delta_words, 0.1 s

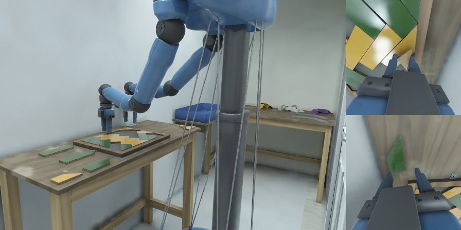R -282 347 1654, 1 100 -1, 92 -1 -40, 62. L -368 346 1371, 0 100 -2, -74 1 67, 33. Base. Camera 388, 0 18 98, 100 -2 0

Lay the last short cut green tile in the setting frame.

R left 4 down 5 away 25 cw 2 L right 3 down 4 away 27 tipaway 1 ccw 9 close 10 B500500500
